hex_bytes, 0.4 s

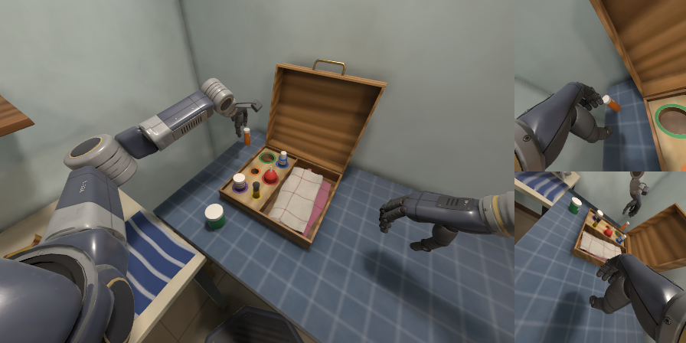R 301 368 168, 0 100 0, -69 0 72, 41, tips 15 19 124, 21 75 125, 4 75 125, -13 75 122, -27 78 109. L -62 398 619, 3 99 14, -21 15 -97, 49, tips 15 -15 124, 21 -78 126, 4 -79 125, -12 -79 122, -28 -81 110. Base. Head 11 46. Camera 532, 0 72 69, 100 0 0

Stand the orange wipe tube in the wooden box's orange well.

80080080080080080091D8008008008008008008008008008008008008008008007F54F08D78817DB72387580080D8008067FB8007FF80D80080080C80080080E800800800800800800
